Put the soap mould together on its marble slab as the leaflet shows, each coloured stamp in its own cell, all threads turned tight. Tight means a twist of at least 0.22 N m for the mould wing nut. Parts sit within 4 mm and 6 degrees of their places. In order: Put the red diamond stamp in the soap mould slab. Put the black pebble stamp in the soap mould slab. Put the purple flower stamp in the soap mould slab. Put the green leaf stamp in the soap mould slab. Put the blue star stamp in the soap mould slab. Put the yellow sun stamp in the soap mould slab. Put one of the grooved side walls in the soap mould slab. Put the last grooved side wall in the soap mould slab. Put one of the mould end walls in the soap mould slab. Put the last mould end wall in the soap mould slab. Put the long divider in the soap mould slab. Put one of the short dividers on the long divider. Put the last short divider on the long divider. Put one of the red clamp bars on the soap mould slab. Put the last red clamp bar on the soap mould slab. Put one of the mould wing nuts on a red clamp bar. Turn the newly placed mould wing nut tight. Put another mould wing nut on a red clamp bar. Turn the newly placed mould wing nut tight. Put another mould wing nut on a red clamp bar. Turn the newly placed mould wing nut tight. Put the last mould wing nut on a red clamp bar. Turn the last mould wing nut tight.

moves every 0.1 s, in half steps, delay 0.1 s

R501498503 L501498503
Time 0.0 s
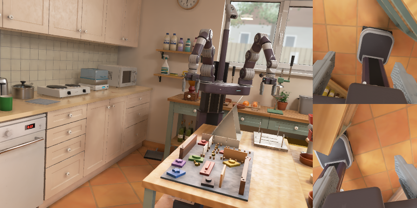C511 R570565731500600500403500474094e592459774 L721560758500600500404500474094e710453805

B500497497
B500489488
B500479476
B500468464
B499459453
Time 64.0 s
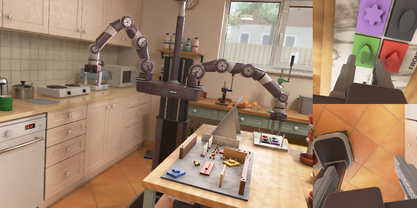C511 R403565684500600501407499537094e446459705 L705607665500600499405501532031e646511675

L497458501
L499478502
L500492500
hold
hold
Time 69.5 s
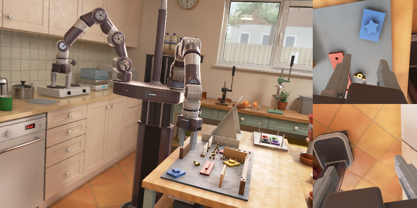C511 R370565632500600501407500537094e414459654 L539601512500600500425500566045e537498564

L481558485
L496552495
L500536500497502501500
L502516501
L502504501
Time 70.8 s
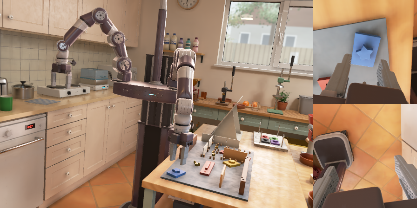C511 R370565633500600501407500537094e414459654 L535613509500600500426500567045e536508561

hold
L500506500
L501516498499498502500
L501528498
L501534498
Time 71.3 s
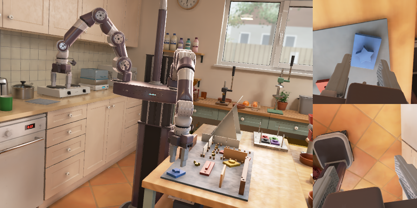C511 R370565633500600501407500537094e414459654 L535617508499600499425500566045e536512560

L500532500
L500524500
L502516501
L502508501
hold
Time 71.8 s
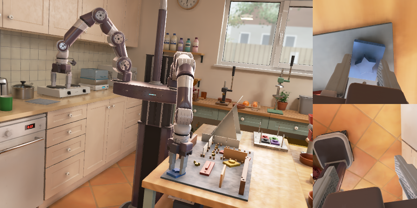C511 R370565633500600501407500537094e414459654 L535624508499600499425500566045e536518559

hold
hold
L501498503500500500460
L501498503500500500460
L500498500500500500467
hold
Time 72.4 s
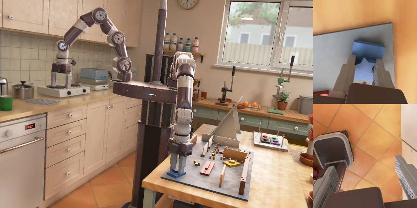C511 R370565633500600501407500537094e414459654 L535624508499600499425500566031e536518559

L501490503
L501478503
L501454503
L501428503
L503412504
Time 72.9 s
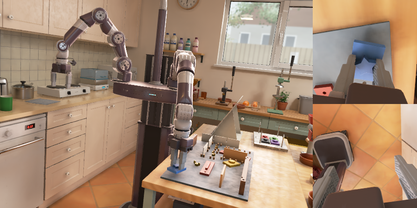C511 R370565632500600501407500537094e414459654 L535614508499600499425500566031e536509561

L507408508
L520420522503498499500
L543442542502496501500
L568464564502494501500
L587484583502494501500
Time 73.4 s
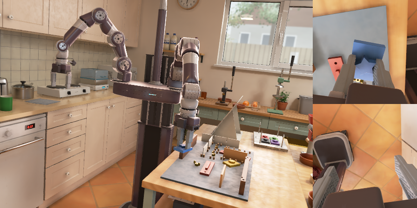C511 R370565632500600501407500537094e414459654 L544596516499600499423500564031e542491568

L597496593502492501500
L600498597503492499500
L598498596501492498500
L598500596501492498500
L598500596503492499500
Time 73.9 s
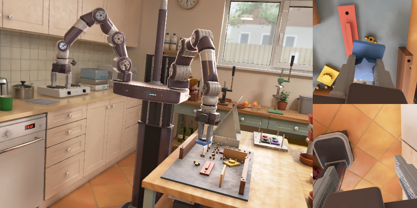C511 R370565633500600501407500537094e414459654 L570596541498600498419500559031e558481580

L598498596503492499500
L598498596503492499500
L598500596503492499500
L599500594501492498500
L599500594502492496500
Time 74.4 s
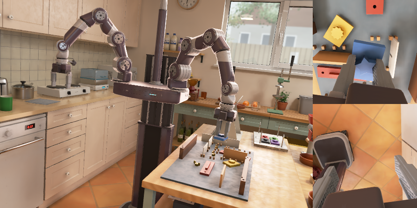C511 R370565633500600501407500537094e414459654 L597596567498600498415499552031e575478594

L598500596502492496500
L598498596501492498500
L598498596503492499500
L601500595504492497500
L601500595502490496500
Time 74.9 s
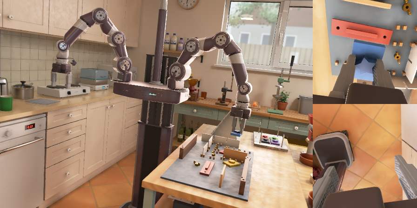C511 R370565633500600500407500537094e414459654 L624596592498600499411499546031e590480610

L599500594501490498500
L599498594501492498500
L599498594502492496500
L599500594502492496500
L599500594501492498500
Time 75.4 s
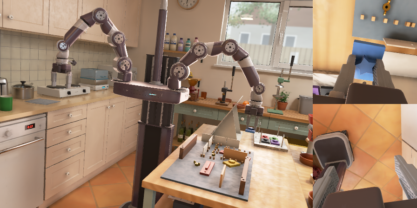C511 R370565633500600500407500537094e414459654 L648596615499600498408500539031e601486623

L597500593501492498500
L595500590502492496500
L579500577502494496500
L555498555502496496500
L529498530
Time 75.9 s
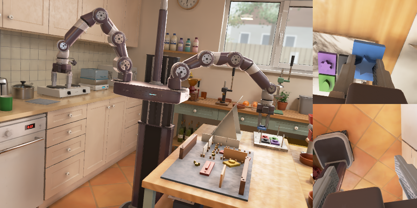C511 R371565633500600500407500537094e414459654 L673596639500600498406500533031e613503638

L509498512501498498500
L501498503
hold
hold
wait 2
L496498498
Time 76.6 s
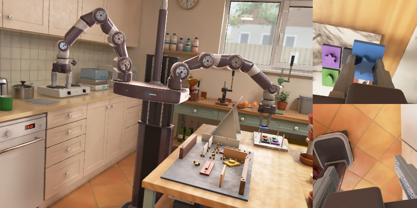C511 R371565633500600500407500537094e414459654 L675596641500600499405501533031e614505639

hold
hold
hold
B497501500
B487504500
L499498502 B473507500
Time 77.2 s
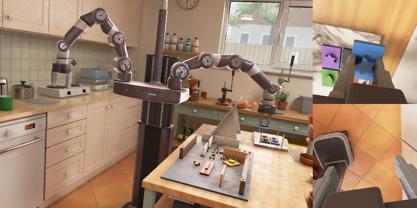C511 R371565633500600501407500537094e415459655 L675596641500600499405501533031e615505640

B460510500
B450513500
B445515501
B444516501
B447515500
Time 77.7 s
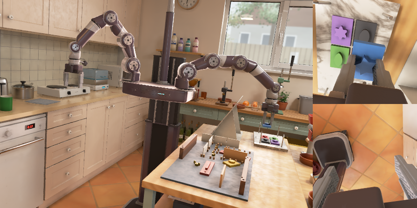C511 R387565655500600500407500537094e432459677 L691596663500600498405501532031e632505663

B453513500
B463510500
B476506500
B490502500
hold
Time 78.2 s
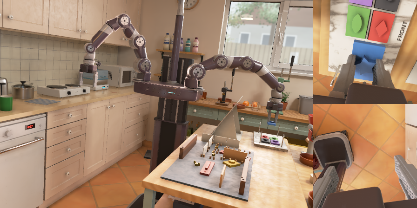C511 R400564672499600500407499537094e442459691 L704597679500600498405501533031e642504677

hold
hold
hold
hold
hold
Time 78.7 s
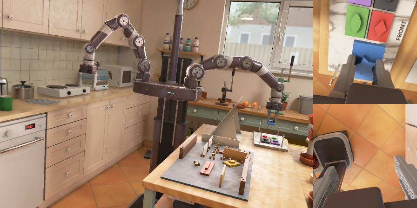C511 R399565671500600501407500537094e442459692 L703596679500600499405501533031e642505677

hold
hold
L489498512
L483504527
L479520534
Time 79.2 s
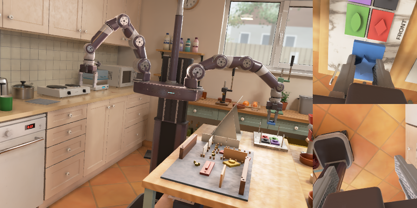C511 R399565671500600501407500537094e442459692 L701596681501600499405501533031e641503678

L479540534
L489560521502500501500
L496570507
L500558500
L498538499
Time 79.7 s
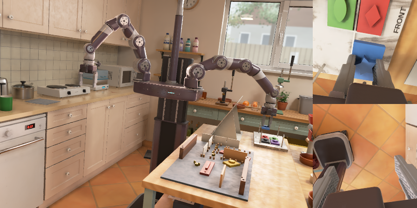C511 R399565671500600500407500537094e442459692 L698611687499600499405500532031e643513681

L498518499
hold
hold
hold
L501512503
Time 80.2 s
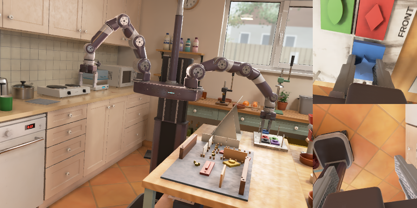C511 R399565671500600500407500537094e442459692 L698614687500600499405500532031e643515681

L502524505
L503524504
L503514499
L499510497
L499506497
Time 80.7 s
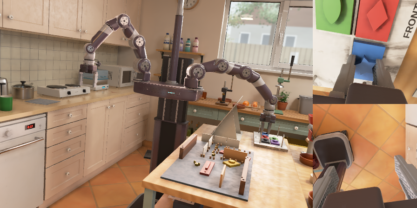C511 R399565671500600500407500537094e442459692 L699620688500600499405500532031e644520682

L499504497
L499502497
hold
hold
L501500498500500500512
hold
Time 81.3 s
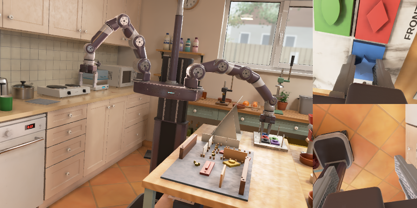C511 R399565671500600500407500537094e442459691 L699620688500600499405500532043e644521682

hold
hold
L498492499
L498478499
L499454497
L497428496
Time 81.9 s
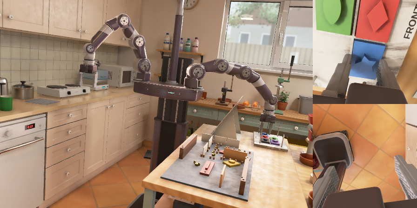C511 R399565671500600500407500537094e442459692 L699617688500600499405500532043e644516682

L491420488
L477428472
L460448444500502500500
L441472416
L429488396
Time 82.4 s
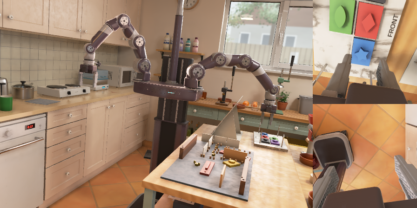C511 R399565671500600500407500537094e442459692 L695601681501600499406501533043e639500678

L422496387501502503500
L420500387
L420500387499502502500
L420500387
L420500387499502502500
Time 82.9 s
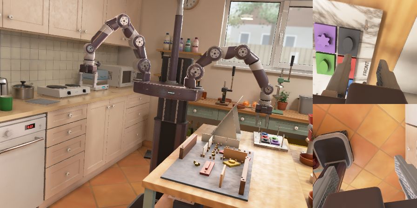C511 R399565671500600500407499537094e442459692 L672599648501600500406501534043e628487657

L420500387499504502500
L420500387
L420502387
L422502387497502501500
L422500387
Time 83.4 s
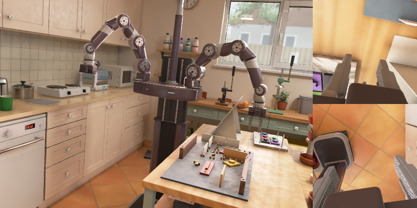C511 R399565671500600500407500537094e442459692 L651599617501600500407501536043e616484638

L420500387498502504500
L423500386
L423502386499502502500
L422502387
L422500387499502502500
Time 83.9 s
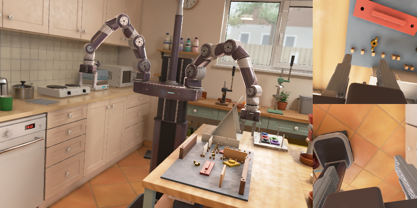C511 R399565671500600500407500537094e442459692 L629599586501600501407500538043e602488620

L423500386
L423502386496502503500
L427508395
L438520409497502501500
L456538433
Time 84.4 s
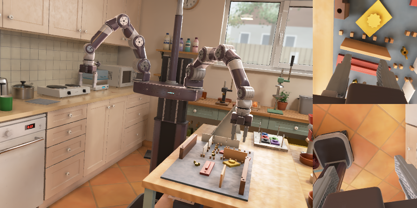C511 R398565671500600500407500537094e442459692 L609600557500600501408500539043e590500606

L479558464
L494560485
L500546496
L500528500
hold
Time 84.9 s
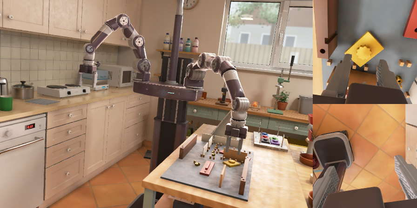C511 R399565671500600501407500537094e442459692 L604613550500600500408500540043e588512601

hold
L502500501
hold
L504504502
L504510502
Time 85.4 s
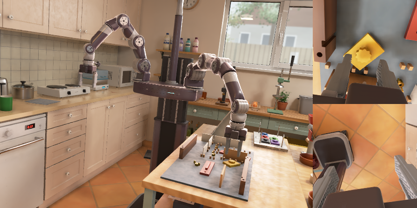C511 R398565670500600501407500537094e442459692 L604614550500600500408500540043e588512601

L504522502500502500500
L505532503
L505532503
L504528502499500502500
L504520502
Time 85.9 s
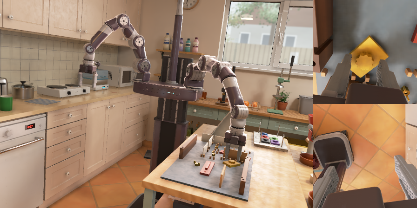C511 R398565670500600501407500537094e442459692 L604622550499600500408499540043e589519600

L502512501
L502506501
hold
hold
L502500501500500500460
L502500501500500500460
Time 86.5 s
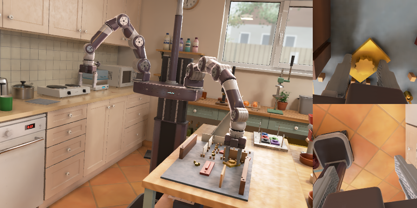C511 R398565670500600501407500537094e442459691 L605624550499600500408499540040e589521600

L502500501500500500470
hold
L501492503
L501478503
L502452501
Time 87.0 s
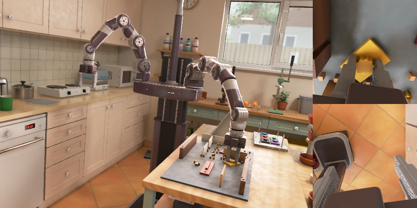C511 R398565670500600501407500537094e442459692 L605622550499600500408500540029e589519600

L501428503
L504412505500500500500
L509406509
L523420524500496500500
L546444545502488501500
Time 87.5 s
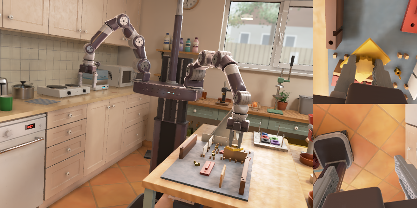C511 R398565670500600501407500537094e442459691 L606602551500600498408501540029e589504604

L571468566502482501500
L591486583502480501500
L601496595502478501500
L603498596501476498500
L603500596501476498500
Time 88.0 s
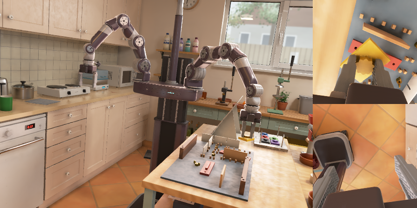C511 R399565671500600501407500537094e442459692 L630596574499600498402500521029e603491618

L603500596503476499500
L603500596503476499500
L603500596501476498500
L603500596501476498500
L603500596501478498500
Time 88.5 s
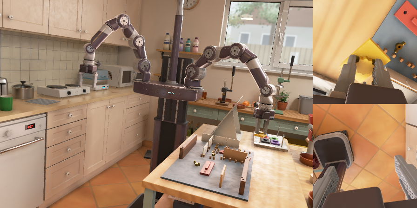C511 R399565671500600501407500537094e442459692 L658596600499600498400499498029e619490632

L603500596501478498500
L603500596501476498500
L600500593501476498500
L597500589503478499500
L582500576503482499500
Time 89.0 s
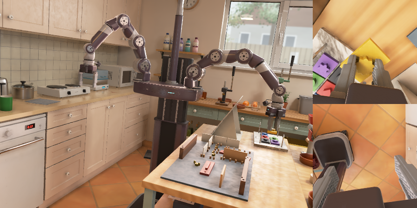C511 R399565671500600500407500537094e442459692 L685596625499600499403499477029e633498647

L557500554501486498500
L533498531
L511498513501496498500
hold
hold
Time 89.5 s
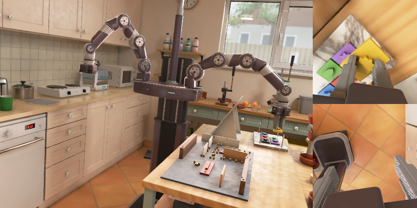C511 R399565671500600500407500537094e442459692 L693596633500600499405500470029e637501651

hold
hold
B493500500
B481500500
B468500500
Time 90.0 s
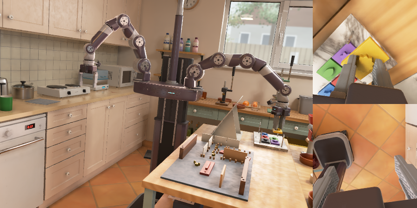C511 R399566672500600501407500537094e444459695 L693596635500600500404500470029e638501655

B456500500
L506500510 B447499499
B441499499
B440499499
B442499498
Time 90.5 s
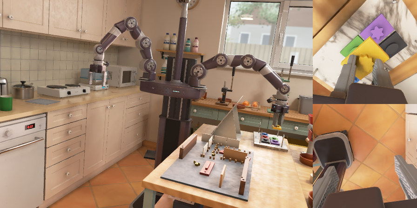C511 R411565701500600500407499537094e454459722 L705597663500600499404500470029e649502681

B447499498
B455499499
B465499499
B478499499
hold
